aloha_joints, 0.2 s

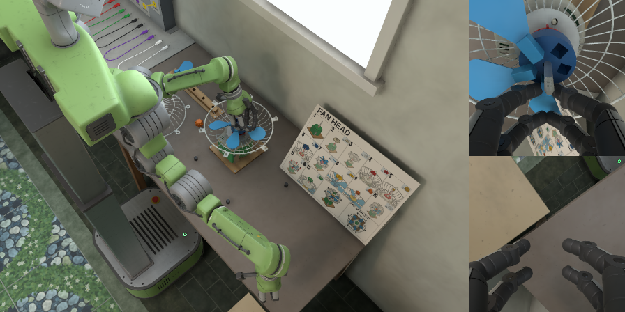R joints 85 -1 74 31 132 132 -9, 122 -669 99, 0 1 -100, 56 83 1, 36, tips 19 -26 147, 18 26 146, -18 26 147, -18 -26 147. L joints -46 2 74 39 47 -114 -79, 443 -236 186, 14 -37 -92, 96 27 3, 6, tips 18 10 147, 18 -12 146, -18 -5 145, -18 5 145. Torso joints 728. Base. Camera -165 -854 1350, 35 40 -84, 75 -66 0
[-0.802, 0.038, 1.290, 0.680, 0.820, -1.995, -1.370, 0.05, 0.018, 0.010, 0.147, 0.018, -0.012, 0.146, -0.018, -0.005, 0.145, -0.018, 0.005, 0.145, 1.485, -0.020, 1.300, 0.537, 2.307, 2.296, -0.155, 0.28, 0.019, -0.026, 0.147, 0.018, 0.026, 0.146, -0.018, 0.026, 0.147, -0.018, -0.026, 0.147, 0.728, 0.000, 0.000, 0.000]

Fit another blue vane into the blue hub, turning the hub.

[-0.778, 0.073, 1.271, 0.656, 0.944, -2.056, -1.570, 0.00, 0.018, -0.004, 0.140, 0.019, 0.009, 0.137, -0.018, 0.011, 0.136, -0.018, -0.011, 0.136, 1.485, -0.020, 1.300, 0.537, 2.307, 2.296, -0.155, 0.28, 0.019, -0.026, 0.147, 0.018, 0.026, 0.146, -0.018, 0.026, 0.147, -0.018, -0.025, 0.147, 0.728, 0.000, 0.000, 0.000]
